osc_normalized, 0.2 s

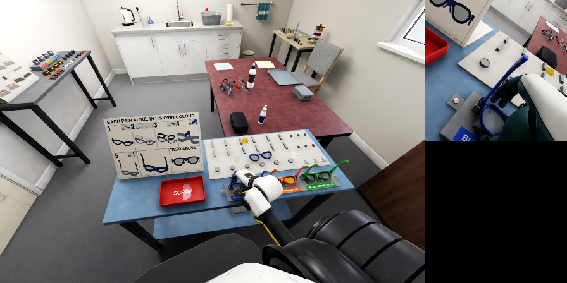R 341 -273 31, 8 15 -99, 99 -14 6, 52, tips 15 13 125, 24 79 126, 6 80 125, -10 40 62, -22 39 57. Base. Head -23 47. Camera 62 -35 714, 63 -26 -73, -39 -92 0

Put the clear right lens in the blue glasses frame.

[0.000, 0.000, 0.000, 0.000, 0.000, 0.000, -0.06, -0.001, 0.007, 0.000, 0.000, 0.000, 0.000, 0.007, -0.001, 0.000, 0.000, -0.001, 0.009, 0.004, -0.001, 0.017, 0.000, 0.000, 0.000, 0.000, 0.000]
